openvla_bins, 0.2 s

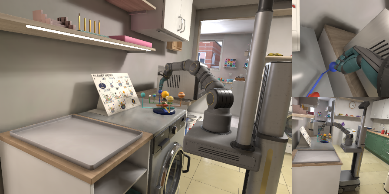R 124 -69 1475, -19 97 17, -13 -20 97, 3, tips 13 31 103, 18 46 105, 3 48 105. Base. Camera 348, 5 -98 -18

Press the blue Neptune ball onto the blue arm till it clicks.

128 131 129 128 128 128 2 128 128 128 128 128 128 128 128 128 128 128 128
